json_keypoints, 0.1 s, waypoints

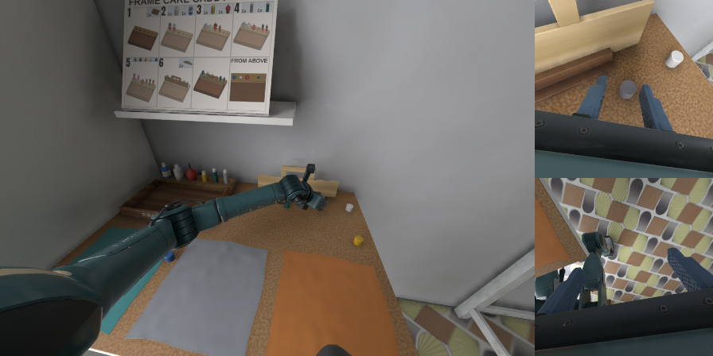R 255 -352 180, 0 1 -100, 0 -100 -1, 110. L 653 8 44, 66 -38 -65, -50 -86 -1, 44. Base. Head 18 33. Camera 114 27 473, 80 26 -55, 31 -95 0
{"right": {"points": [255.6, -352.8, 300.3, 255.4, -287.0, 180.8, 255.2, -417.0, 179.9]}, "left": {"points": [573.3, 53.4, 121.7, 636.7, -19.7, 43.9, 668.8, 35.5, 44.4]}, "base": [0.0, 0.0, 0.000], "head": [0.314, 0.578]}

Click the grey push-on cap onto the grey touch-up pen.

{"right": {"points": [255.6, -351.6, 300.4, 255.7, -286.5, 180.5, 255.5, -416.5, 180.4]}, "left": {"points": [578.5, 40.5, 117.3, 640.7, -33.7, 39.5, 673.7, 20.9, 40.0]}, "base": [0.1, 0.0, 0.000], "head": [0.305, 0.584]}
